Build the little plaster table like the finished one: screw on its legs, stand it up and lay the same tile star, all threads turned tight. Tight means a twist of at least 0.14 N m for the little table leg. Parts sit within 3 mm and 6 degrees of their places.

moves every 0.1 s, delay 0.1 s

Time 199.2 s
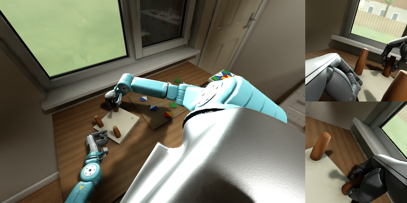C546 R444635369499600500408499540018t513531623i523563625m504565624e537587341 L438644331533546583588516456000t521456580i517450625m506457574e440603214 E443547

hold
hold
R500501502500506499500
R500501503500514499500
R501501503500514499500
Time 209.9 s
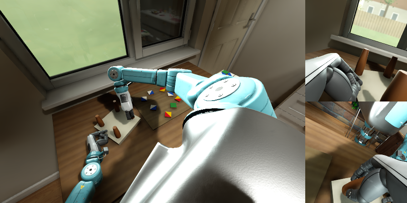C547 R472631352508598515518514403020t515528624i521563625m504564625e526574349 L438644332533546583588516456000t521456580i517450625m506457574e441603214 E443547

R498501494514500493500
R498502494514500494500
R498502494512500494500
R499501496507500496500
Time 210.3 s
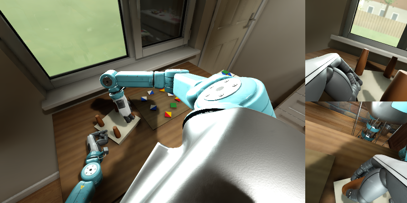C547 R472631350517592535520531407020t515528624i521563625m504564625e524574349 L438644332533546583588516456000t521456580i517450625m506457574e441603214 E443547

hold
hold
R499501501500500500500
hold
hold
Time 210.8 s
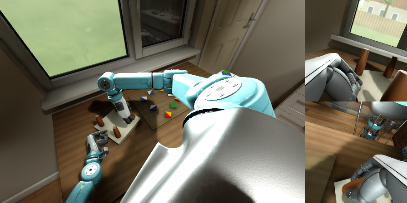C547 R472631350519590539521535409020t515528624i521563625m504564625e522574348 L438644332533546583588516456000t521456580i517450625m506457574e441603214 E443547

R500501502497500501500
R501501504492500503500
R502501506489500505500
R502502507487500506500
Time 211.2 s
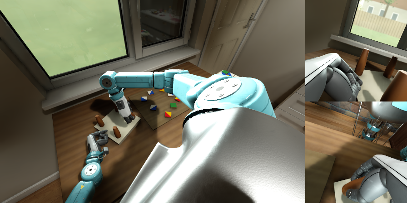C547 R472631350517593532520529406020t515528624i521563625m504564625e523574348 L438644332533546583588516456000t521456580i517450625m506457574e441603214 E443547

R502502507487500506500
R502502507488500506500
R501502505491500505500
R500503503495500502500
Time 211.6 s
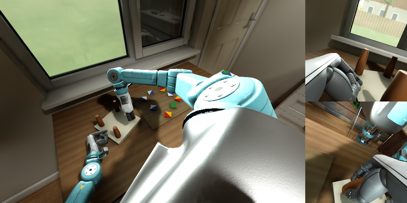C547 R473631352508598515518514403020t515528624i521563625m504564625e526574349 L438644332533546583588516456000t521456580i517450625m506457574e441603214 E443547

R499504501
R499505501500500500500
R499506501
R499506501
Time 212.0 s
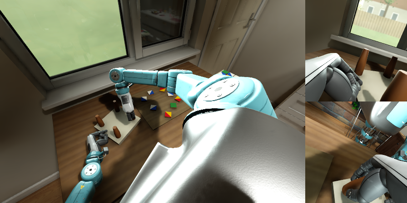C547 R473633352507599513518511402020t515528624i521563625m504564625e527575349 L438644332533546583588516456000t521456580i517450625m506457574e441603214 E443547

R499505501
R500505501
R500505501
R499501501t501513497i499493498m500494499
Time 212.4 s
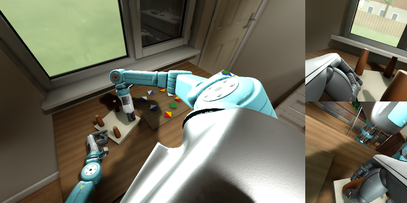C546 R473635353507599513518512402020t515528624i521562625m504564625e526575348 L438644332533546583588516456000t521456580i517450625m506457574e441603214 E443547

Rt501515496i499493498
R498500500
hold
Ri500493498m501495498
Li497489502
Rt501517495i500492498
R498500500500508500500t501518494i499491497m500494498
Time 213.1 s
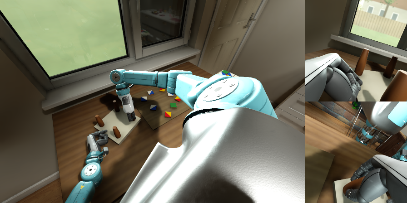C547 R473635352507599513518511402020t516527624i521562625m504563625e527575348 L438644332533546583588516456000t521456580i517450625m506457574e441603214 E443547

R497501500500520500500
R496501501500534500500
R496501501500545500500
R495501502500552500500
